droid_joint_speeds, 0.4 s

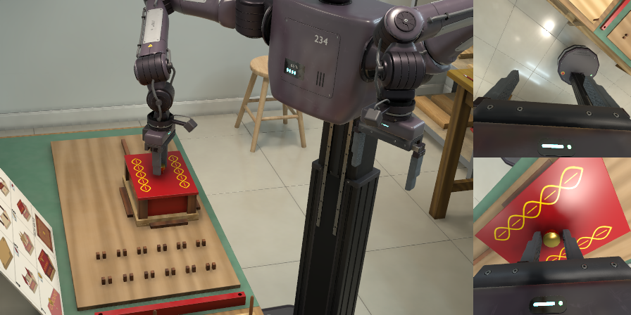R joints 86 82 -114 126 -67 -16 -166, 309 -320 120, 0 0 -100, 89 46 0, 35. L joints 6 135 5 122 -72 44 129, 361 363 425, 0 0 -100, 0 -100 0, 110. Torso joints 843. Base. Camera 1466 938 1103, -67 -57 -48, -67 74 6

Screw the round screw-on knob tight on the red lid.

[0.00, 0.00, 0.00, 0.00, -0.01, 0.01, -0.01, 0.79, 0.00, 0.00, 0.00, 0.00, 0.00, 0.00, 0.00, 0.00, 0.000, 0.000, 0.000, 0.000]
